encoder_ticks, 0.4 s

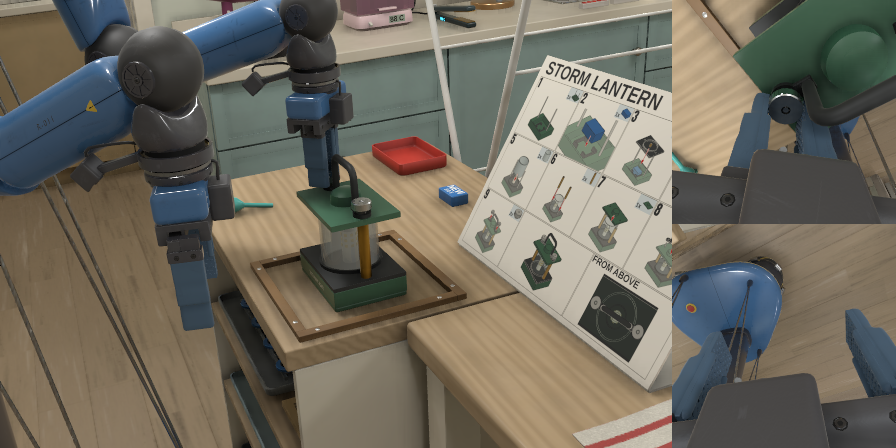R joints 27 -13 128 0 -114 -27, 311 -334 160, 1 0 -100, 0 -100 0, 94. L joints -29 14 94 0 -108 -1, 464 6 144, 0 0 -100, -50 -87 0, 24. Torso joints 841. Base. Camera 404 -1067 539, 6 91 -40, 99 -10 -8
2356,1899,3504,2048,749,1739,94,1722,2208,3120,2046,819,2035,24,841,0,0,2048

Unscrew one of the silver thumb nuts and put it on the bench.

2356,1899,3503,2049,749,1738,94,1728,2210,3118,2047,819,1812,35,841,0,0,2048
